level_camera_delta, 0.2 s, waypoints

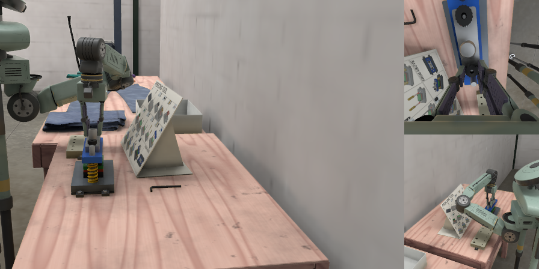R -325 347 1354, 0 100 0, -100 0 -7, 25. Base. Camera 497, 1 25 97, 100 -4 0

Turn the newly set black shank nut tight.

R500500501500475500506 B500500500
